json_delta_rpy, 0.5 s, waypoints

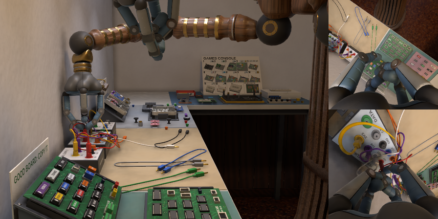R 767 -65 101, -4 28 -96, -13 95 28, 0, tips 0 20 150, 10 2 174, 0 -24 107, -10 2 173. L 543 365 364, -23 -29 -93, -95 25 16, 0, tips 0 -20 148, 20 0 179, 0 24 107, -20 0 179. Base. Camera 582 1174 383, -6 -98 -18, -100 6 0

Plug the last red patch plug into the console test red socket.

{"right": {"position": {"x": -0.4, "y": 0.5, "z": -0.5}, "rotation": {"roll": -0.3, "pitch": -0.2, "yaw": -0.1}, "thumb": {"thumb_x": 0.0, "thumb_y": 5.8, "thumb_z": -6.7}, "index": {"index_x": -4.7, "index_y": -1.1, "index_z": -5.2}, "middle": {"middle_x": 0.0, "middle_y": -1.5, "middle_z": 6.2}, "ring": {"ring_x": 4.7, "ring_y": -0.9, "ring_z": -6.0}}, "left": {"position": {"x": -1.5, "y": -0.2, "z": 1.3}, "rotation": {"roll": 0.0, "pitch": -0.1, "yaw": 0.0}, "thumb": {"thumb_x": 0.0, "thumb_y": -6.0, "thumb_z": -5.5}, "index": {"index_x": 0.8, "index_y": 0.1, "index_z": 0.0}, "middle": {"middle_x": 0.0, "middle_y": 1.7, "middle_z": 5.4}, "ring": {"ring_x": -0.2, "ring_y": -0.4, "ring_z": -0.7}}, "base": {"forward": 0.2, "left": 0.1, "turn_left": 0.0}}
